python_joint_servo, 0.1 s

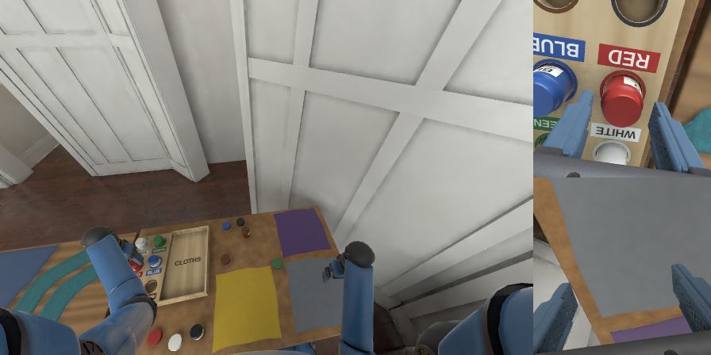R joints 16 -14 128 0 -113 -16, 336 -286 116, 0 0 -100, 0 100 0, 94. L joints 45 22 77 1 -99 -38, 439 564 77, 0 0 -100, -13 99 0, 56. Torso joints 725. Base. Camera 132 -3 875, 71 -3 -71, -4 -100 0
right.servo_j([0.283, -0.248, 2.234, 0.004, -1.974, -0.282])
right.gripper.move(0.094)
left.servo_j([0.791, 0.390, 1.351, 0.011, -1.734, -0.659])
left.gripper.move(0.056)
torso.move(0.725)
base.move(0.000, 0.000, 0.000)

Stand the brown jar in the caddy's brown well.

left.servo_j([0.772, 0.385, 1.451, 0.011, -1.830, -0.640])
